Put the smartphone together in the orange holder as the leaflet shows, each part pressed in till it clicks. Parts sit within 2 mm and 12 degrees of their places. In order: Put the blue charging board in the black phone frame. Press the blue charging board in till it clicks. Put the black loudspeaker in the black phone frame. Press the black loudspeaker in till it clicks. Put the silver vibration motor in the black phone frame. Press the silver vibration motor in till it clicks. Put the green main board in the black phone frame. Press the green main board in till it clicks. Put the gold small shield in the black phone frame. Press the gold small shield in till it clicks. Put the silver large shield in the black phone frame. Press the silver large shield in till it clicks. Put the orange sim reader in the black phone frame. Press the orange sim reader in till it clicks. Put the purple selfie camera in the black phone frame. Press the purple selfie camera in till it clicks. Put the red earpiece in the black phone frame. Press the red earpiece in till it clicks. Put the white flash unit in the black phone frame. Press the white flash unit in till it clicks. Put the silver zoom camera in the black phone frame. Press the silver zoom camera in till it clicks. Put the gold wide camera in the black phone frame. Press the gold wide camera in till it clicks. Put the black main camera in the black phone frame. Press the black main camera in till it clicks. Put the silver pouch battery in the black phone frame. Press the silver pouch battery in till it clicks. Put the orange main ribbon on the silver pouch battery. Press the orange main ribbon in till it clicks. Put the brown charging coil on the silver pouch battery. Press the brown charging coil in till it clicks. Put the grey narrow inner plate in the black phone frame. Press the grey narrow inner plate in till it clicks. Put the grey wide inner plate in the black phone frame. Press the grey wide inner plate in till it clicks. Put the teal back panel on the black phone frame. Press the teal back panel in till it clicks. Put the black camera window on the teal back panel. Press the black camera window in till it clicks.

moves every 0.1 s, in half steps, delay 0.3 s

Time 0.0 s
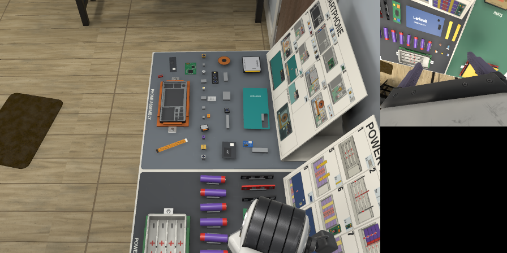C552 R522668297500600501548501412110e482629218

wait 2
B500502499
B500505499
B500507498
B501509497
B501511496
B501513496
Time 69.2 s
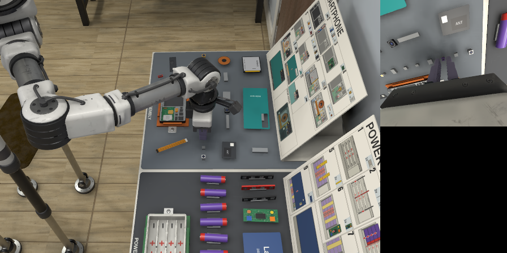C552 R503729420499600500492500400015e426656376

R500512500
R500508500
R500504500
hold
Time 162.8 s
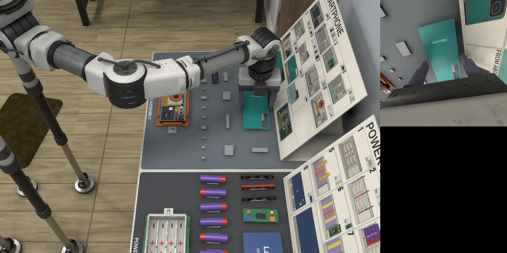C552 R542730447500600500600500493078e461663407

hold
R501506498
R502510497
R501512498
R500510500
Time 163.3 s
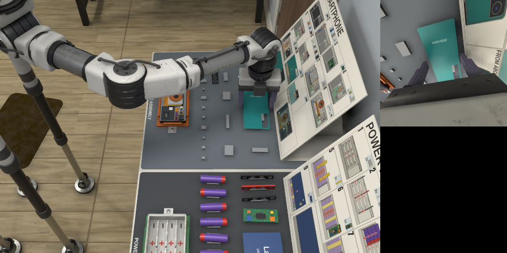C552 R542730447500600500600500493078e461663407

R500508500
hold
R500502500
R500500500500500500492
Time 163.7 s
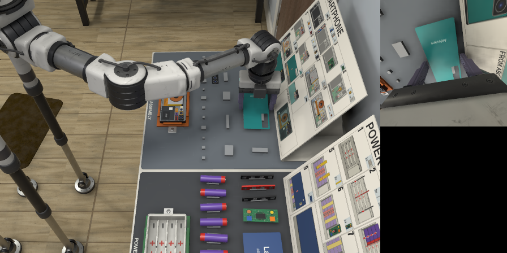C552 R542732447500600500600500493078e461664407

hold
R500500500
hold
hold
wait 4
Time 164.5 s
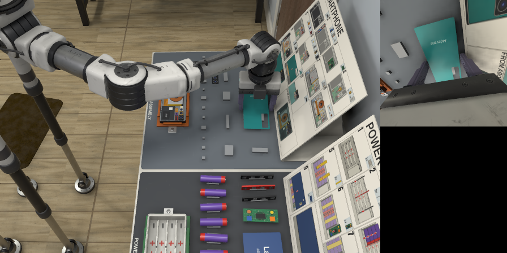C552 R542732447500600500600500493074e461665407

R500500500500500500496
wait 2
R500492500
R500484500
R493476500
R482474502e490474486
R453482506
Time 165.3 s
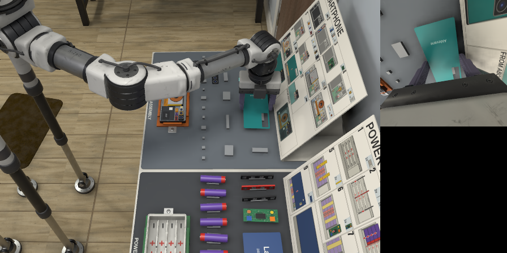C552 R542731447500600500600500493073e461664407

R420492510500498500500
R394498513e447486438
R383498515501498503500e444484440
R379500517501498503500e443490444
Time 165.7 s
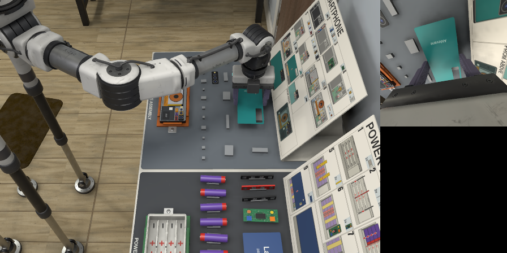C552 R536727448501600500600499494073e459660404

R379500517502496501500e443492449
R378502516e442490453
R380500516501498503500e447488461
R393500514501498503500
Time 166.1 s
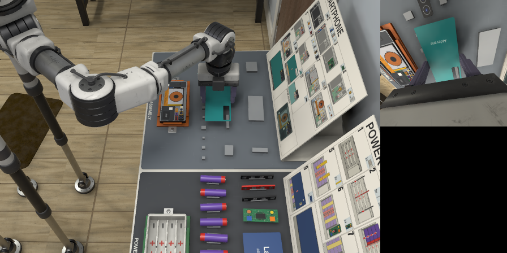C552 R511727451501600500600499495073e447658391

R410500514
R440504509
R466508504
R486508503
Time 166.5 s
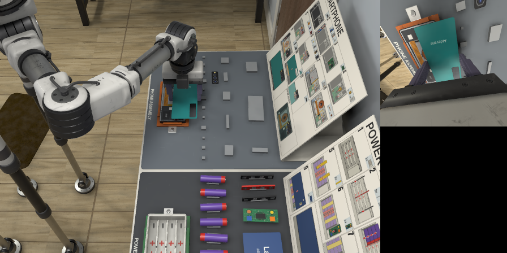C552 R486727454501600500600499497073e433656381

hold
R500500500
hold
hold
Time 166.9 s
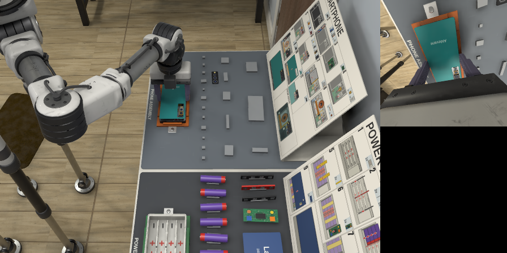C552 R481728454500600500600500497073e432656380

hold
R500502500
R500506500
R500508500
R500506500
hold
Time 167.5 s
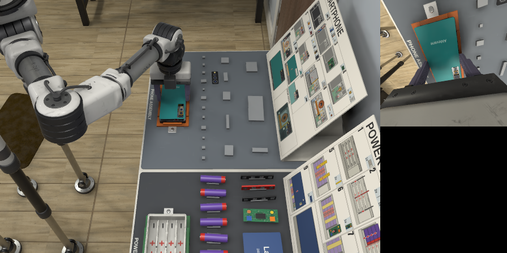C552 R481729454500600500600500497073e432656380

R500502500500500500510
R500502500500500500503
R500500500
hold
hold
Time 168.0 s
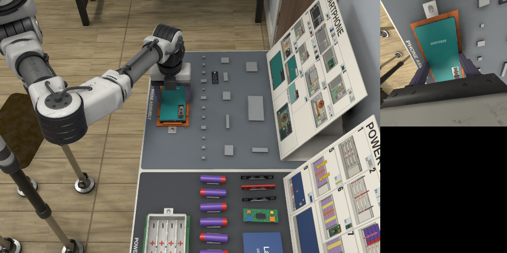C552 R481730454500600500600500497073e432657380

hold
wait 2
R500496500
R500492500500500500475
hold
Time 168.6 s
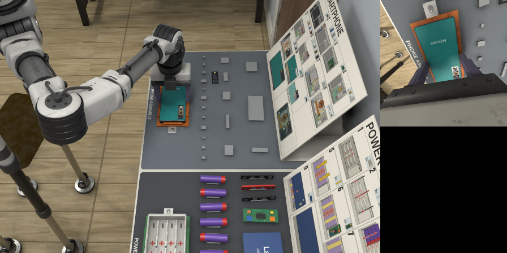C552 R481730454500600500600500497076e432657380

hold
hold
hold
hold
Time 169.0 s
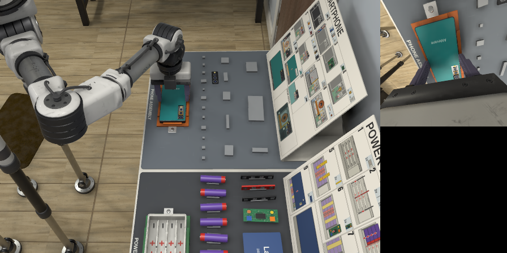C552 R481729454500600500600500497063e432657380

hold
R500504500
R500508500e502498501
R500512500e502496501
R500514500e503506502
R500520500e501512498
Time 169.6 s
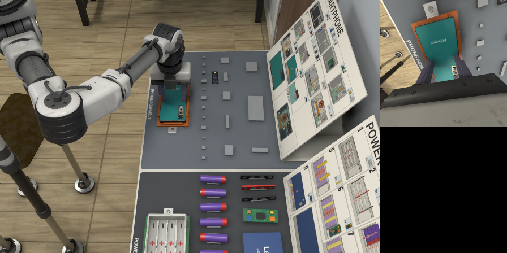C552 R481729454500600500600500497051e432657380

R500524500e501512498
R500524500e503510502
hold
hold
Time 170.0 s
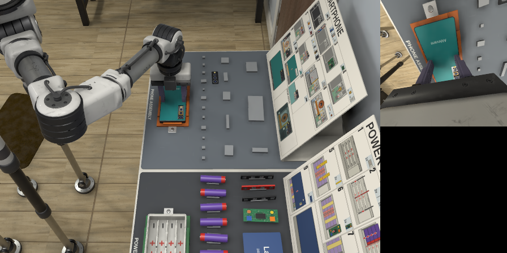C552 R481730454500600500600500497051e432657380

hold
R499506502
R501490503502500501513
R506484506500508500500
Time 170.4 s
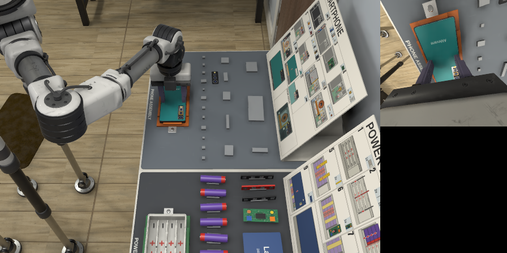C552 R481730454500600500600500497051e432657380

R514484511500520500500
R527492520500536500500
R538498529500552500500e539496525
R545500536500562500500e550496537
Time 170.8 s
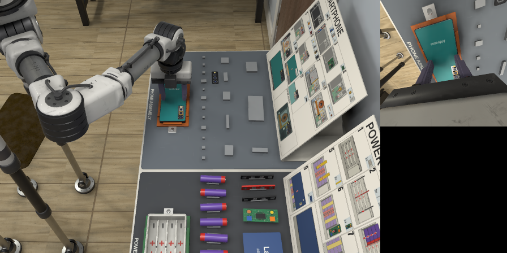C552 R482728455500600500600500493051e432656380

R548500540500568500500e552500541
R551500540498570499500e551502543
R552500541499570497500e547500542
R552500541501570498500e544502543
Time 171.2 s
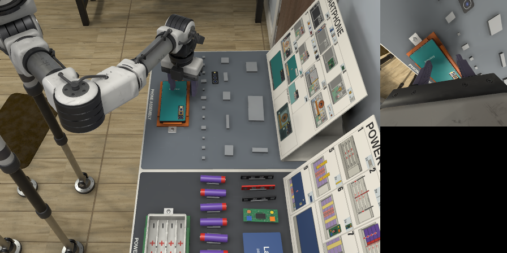C552 R490727462499600500590501456064e440655385

R551500540501570498500e543506544
R549500541500570500500e542502546
R548502540500568500500e539502547
R544500535499560497500e534504543
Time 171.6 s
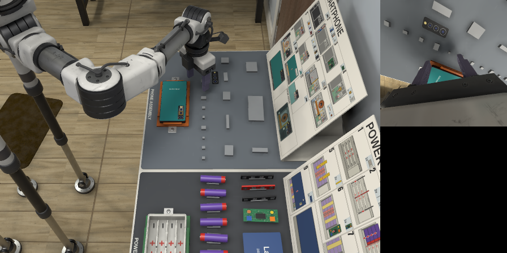C552 R501727470500600500556500417064e450656394

R538502529499550497500e527502536
R526508519501534498500
R512516510500518500500
R503514502500506500500
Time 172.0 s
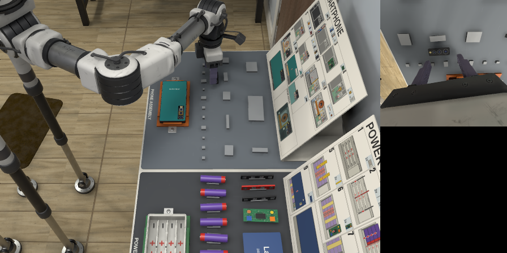C552 R511727478500600500513500401064e459656404

hold
hold
hold
hold
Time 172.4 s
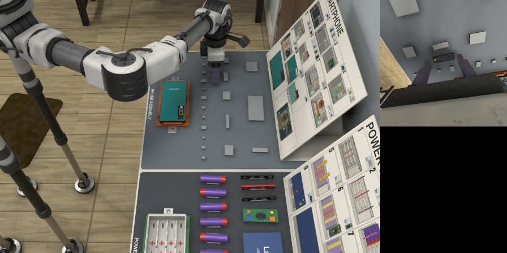C552 R513730480500600500500500400064e461658408

R500510500
R500518500
R502520501500502500500
R502516501
R499512502
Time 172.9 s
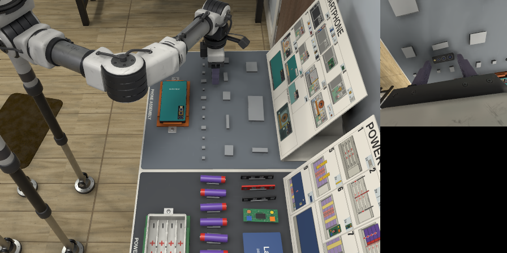C552 R513731480500600500501500400064e461658407

R498508499
hold
hold
R500502500500500500488
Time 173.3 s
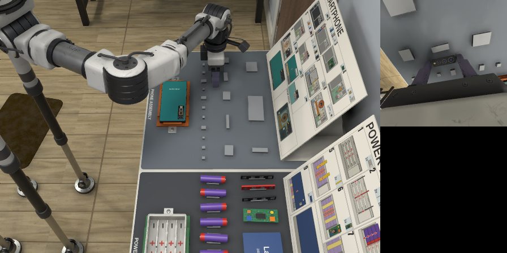C552 R513734481500600500500500400064e461660408

hold
hold
hold
hold
hold
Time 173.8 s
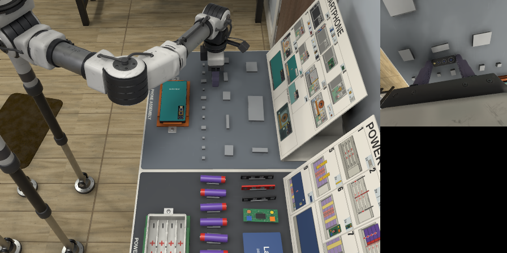C552 R513734480500600501500501400055e461661407

R498488499500500500496
R495474492
R479466470e478474471
R460468443e458474447
R445480419e436476425
R435494406499502502500
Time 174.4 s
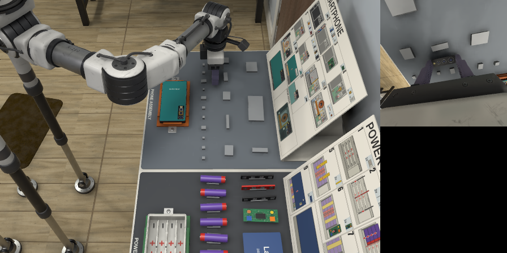C552 R513730479500600500500500400055e459658405

R431500401
R433500402499502502500
R439500410e413492439
R448500426e423490453
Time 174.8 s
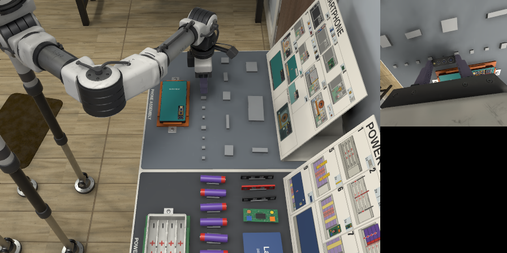C552 R503727464501600500499500400055e448655393

R465504451e449492472
R481508474500502500500
R493508488
hold
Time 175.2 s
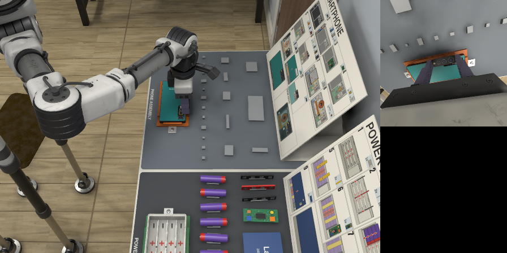C552 R490727446501600500498500400055e430653379

hold
hold
hold
R500502500
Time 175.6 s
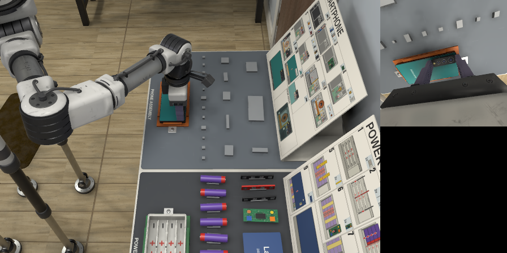C552 R487728442501600500497500400055e426653377

R498506499
R498508499
hold
R500502500
R500502500500500500510
R500502500500500500503
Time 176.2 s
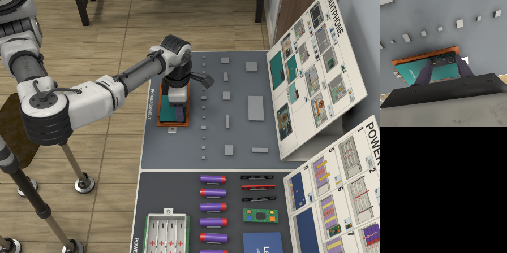C552 R487729442501600500497500400055e426654377

hold
hold
hold
hold
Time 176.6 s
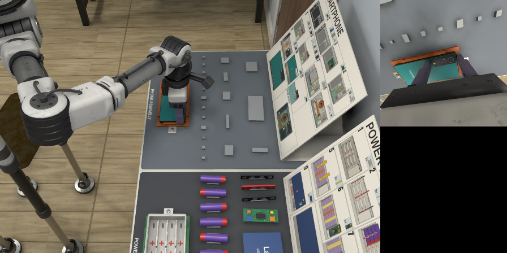C552 R487730442501600500497500400065e426654377

hold
hold
R502494501
R502488501500500500475
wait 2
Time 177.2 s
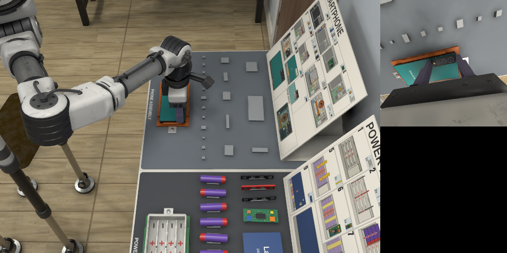C552 R487729442501600500497500400058e426654377

hold
hold
hold
hold
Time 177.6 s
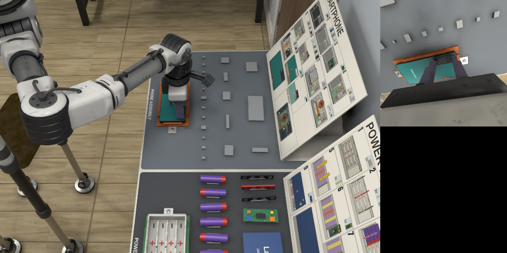C552 R487728442501600500497500400033e426653377

R500504500
R500508500
R500510500
R500512500
R500516500
R500518500
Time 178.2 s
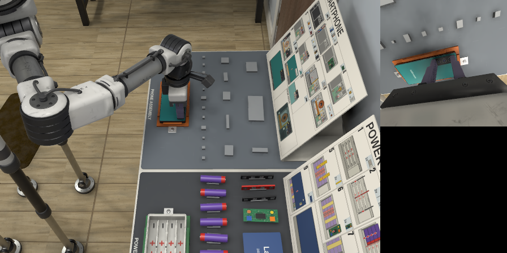C552 R487729442500600500497500400033e426654377

R500518500
hold
hold
R498502499
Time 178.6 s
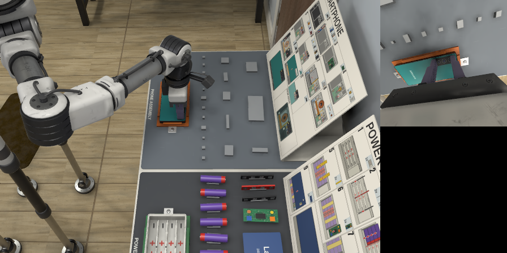C552 R487729442501600500497500400033e426654377

R498486499499500502540
R500460500499500502540
R499434502500500500540e493460503
R497416501500500500540
R491408499500500500540
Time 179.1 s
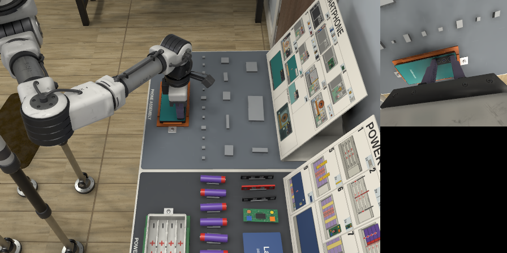C552 R487727442500600500497500400033e426654377

R469414499500500500540
R444428502500500500537e455458492
R421454501e440470485
R408478502e434484481
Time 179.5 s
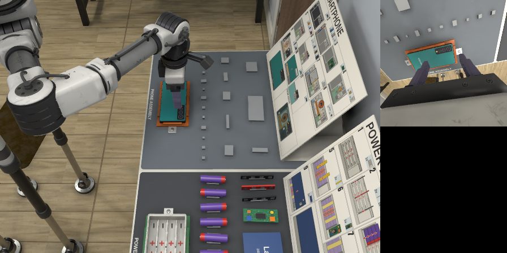C552 R486710442500600500497500400073e424646377

R412496503e438496482
R425500502e447498487
R447502501
R466502502
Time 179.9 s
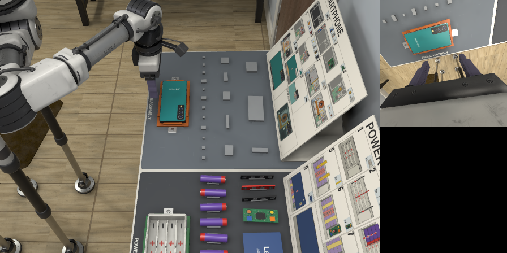C552 R469701443501600500498500400073e412639374

hold
R496500500
hold
hold
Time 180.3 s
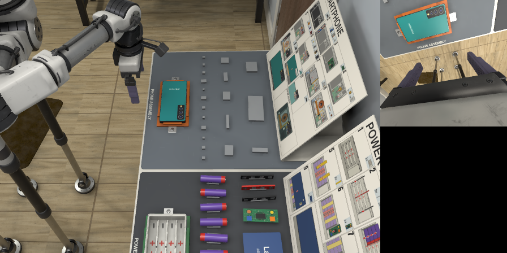C552 R459701443501600500497500400110e403639372

hold
hold
hold
hold
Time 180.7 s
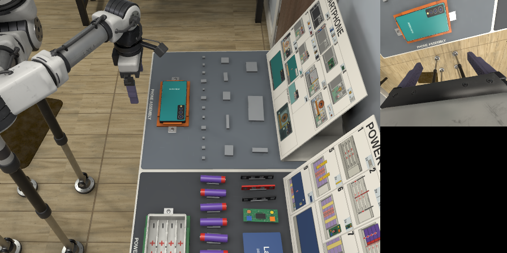C552 R459701443500600500497500400110e403639372

hold
hold
hold
hold
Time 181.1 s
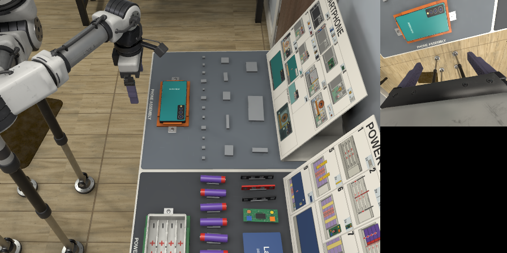C552 R459701443500600500497500400110e403639372

done
